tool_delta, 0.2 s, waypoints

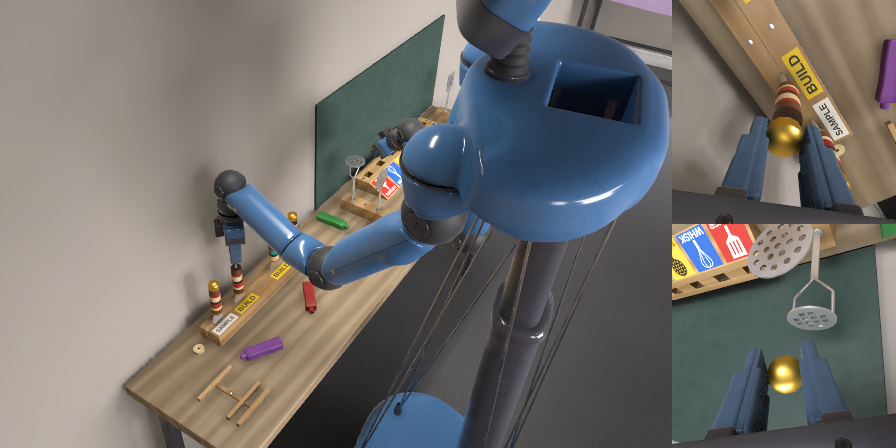R 163 1013 1574, -29 69 66, -77 24 -59, 28. L -231 1088 1176, -2 100 1, 23 2 -97, 28. Base. Camera 1296, 2 64 77, 100 -3 0

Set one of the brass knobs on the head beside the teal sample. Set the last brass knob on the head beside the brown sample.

R494535483491497450473 L487503500498501493472 B500500500
